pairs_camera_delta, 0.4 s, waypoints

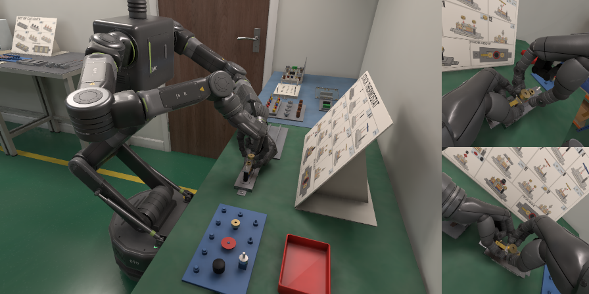R 88 19 814, -2 87 50, 97 15 -21, 20, tips 14 28 125, 24 62 125, 7 64 126, -10 39 61, -21 39 56. L 93 50 833, -55 75 -37, -78 -31 54, 6, tips 15 -32 124, 16 -60 125, 7 -44 65, -10 -42 57, -21 -41 52. Base. Camera 491, 1 -87 -50

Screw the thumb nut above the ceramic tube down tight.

R: position x=+1 y=+1 z=+0 rotation rx=+0.7 ry=-38.2 rz=-22.2 grip=+4 thumb thumb_x=+1 thumb_y=-1 thumb_z=+0 index index_x=+0 index_y=+3 index_z=+0 middle middle_x=+0 middle_y=+3 middle_z=+0 ring ring_x=+0 ring_y=+0 ring_z=+4 little little_x=+0 little_y=+0 little_z=+2 | L: position x=+0 y=+0 z=+0 rotation rx=+0.0 ry=+0.0 rz=+0.1 grip=-6 thumb thumb_x=+0 thumb_y=-8 thumb_z=-1 index index_x=+1 index_y=+5 index_z=-2 middle middle_x=+0 middle_y=+0 middle_z=+0 ring ring_x=+0 ring_y=+0 ring_z=+0 little little_x=+0 little_y=+0 little_z=+0 | base forward=+0 left=+0 turn_left=+0.0
